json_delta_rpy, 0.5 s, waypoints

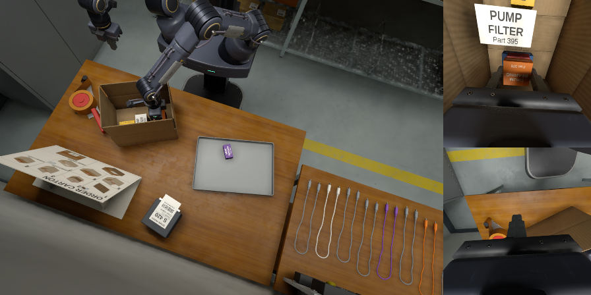R 282 -351 1022, 1 0 -100, 0 100 0, 0. L 472 -92 890, 0 0 -100, -89 -46 0, 56. Base. Camera 888 269 1937, -33 -4 -94, -30 95 6

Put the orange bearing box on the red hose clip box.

{"right": {"position": {"x": 0.1, "y": 0.2, "z": 0.0}}, "left": {"position": {"x": 0.0, "y": 0.4, "z": -1.7}, "grip": 0.61}}
